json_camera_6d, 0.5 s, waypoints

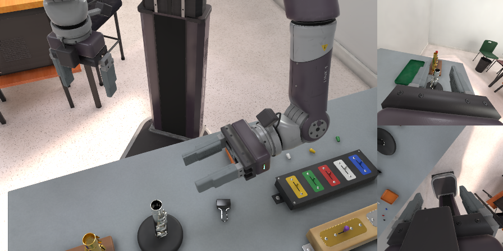R -214 -90 689, -1 66 75, -95 -24 20, 94. L 13 80 566, -91 40 -11, -38 -69 62, 50. Camera 691, 1 -66 -75
{"right": {"position": [-0.214, -0.090, 0.689], "rotation": [-0.313, 0.711, -0.630, -0.950, -0.241, 0.199], "gripper": 0.094}, "left": {"position": [0.013, 0.080, 0.566], "rotation": [-0.166, -0.604, -0.780, -0.378, -0.692, 0.616], "gripper": 0.050}}

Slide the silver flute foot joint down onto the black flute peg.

{"right": {"position": [-0.213, -0.090, 0.689], "rotation": [-0.313, 0.710, -0.632, -0.950, -0.241, 0.200], "gripper": 0.094}, "left": {"position": [0.013, 0.078, 0.565], "rotation": [-0.164, -0.603, -0.780, -0.373, -0.695, 0.615], "gripper": 0.050}}
